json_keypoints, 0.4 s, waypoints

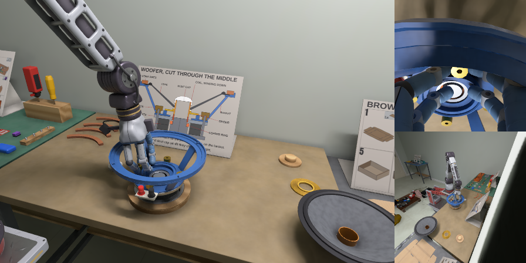R 643 -252 82, 5 -18 -98, 97 22 1, 19, tips 18 -17 146, 18 17 146, -18 18 146, -18 -17 146. Base. Camera 108 -533 488, 87 21 -45, 26 -96 5
{"arm": {"points": [636.9, -230.5, 200.2, 624.0, -256.8, 82.2, 661.8, -248.2, 82.5], "thumb": [17.9, -17.4, 146.5], "index": [18.4, 17.4, 146.4], "middle": [-18.4, 17.5, 146.3], "ring": [-18.4, -17.4, 146.2]}, "base": [0.0, 0.0, 0.000]}

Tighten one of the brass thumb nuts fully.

{"arm": {"points": [637.4, -230.2, 200.7, 623.3, -256.6, 82.8, 662.8, -247.7, 83.0], "thumb": [18.0, -18.9, 146.3], "index": [18.4, 17.3, 147.1], "middle": [-18.4, 11.3, 147.2], "ring": [-18.4, -11.2, 147.2]}}
